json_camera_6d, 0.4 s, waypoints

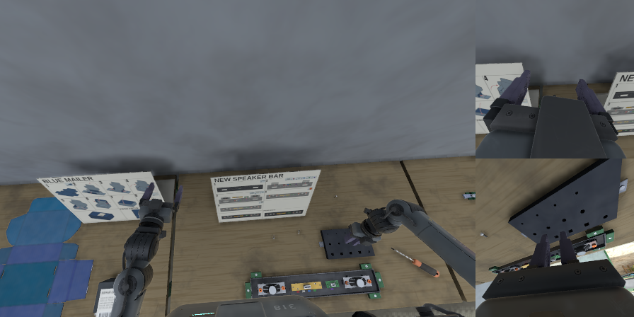R 514 373 778, -10 69 72, 96 25 -10, 23. L -266 113 637, 0 -65 76, 99 13 11, 94. Base. Head -4 68. Camera 945, 0 -38 -93
{"right": {"position": [0.514, 0.373, 0.778], "rotation": [0.249, -0.683, 0.687, 0.963, 0.249, -0.102], "gripper": 0.023}, "left": {"position": [-0.266, 0.113, 0.637], "rotation": [0.164, -0.747, -0.644, 0.986, 0.126, 0.106], "gripper": 0.094}, "base": [0.000, 0.000, 0.000], "head": [-0.070, 1.185]}

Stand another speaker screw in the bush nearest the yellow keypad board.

{"right": {"position": [0.535, 0.225, 0.840], "rotation": [0.567, -0.718, 0.405, 0.822, 0.527, -0.217], "gripper": 0.023}, "left": {"position": [-0.266, 0.113, 0.637], "rotation": [0.164, -0.747, -0.644, 0.986, 0.126, 0.106], "gripper": 0.094}, "base": [0.000, 0.000, 0.000], "head": [-0.069, 1.185]}
